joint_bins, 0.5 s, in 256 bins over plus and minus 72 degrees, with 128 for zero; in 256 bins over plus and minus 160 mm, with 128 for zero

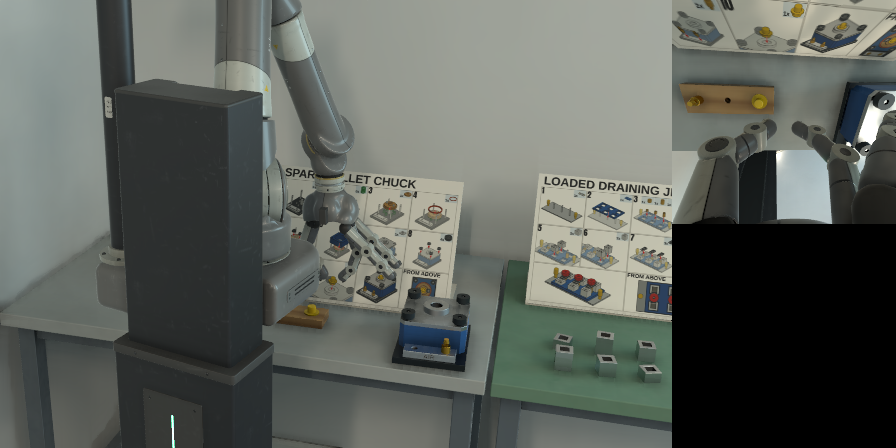R joints -44 17 -45 145 13 28 52, 370 -15 875, 1 -7 -100, 22 -97 7, 20, tips 0 -22 175, 30 125 157, 0 21 178, -30 125 157. Torso joints 742. Base. Camera -1125 -732 1575, 85 41 -34, 44 -90 3

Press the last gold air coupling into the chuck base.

102 137 143 127 143 121 156 33 128 128 128 128 128 128 128 128 128 128 128 128 128 128 128 128
